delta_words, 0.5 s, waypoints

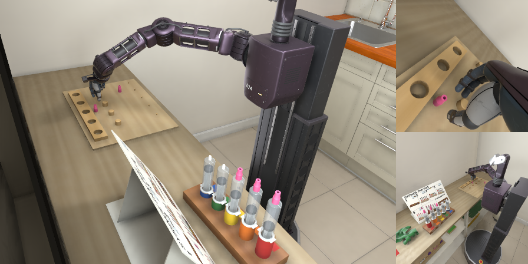R -385 679 1226, 0 100 0, -57 0 82, 28, tips 12 19 104, 20 60 105, 5 60 105, -8 33 55, -18 33 50. Base. Camera 765, 3 56 83, 100 -6 0

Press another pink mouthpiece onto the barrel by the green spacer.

R left 15 down 5 away 14 cw 4 close 1t500499500i500500500m500500500r500500499l500500500 B500500500
